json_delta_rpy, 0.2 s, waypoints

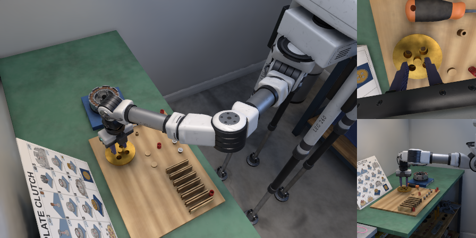R 803 -147 61, 0 0 -100, -98 -21 0, 34. Base. Camera 932 410 933, -35 -52 -78, -87 49 7

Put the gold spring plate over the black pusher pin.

{"arm": {"position": {"x": -1.4, "y": -0.3, "z": -12.6}}, "base": {"forward": -0.1, "left": -0.3, "turn_left": 0.0}}
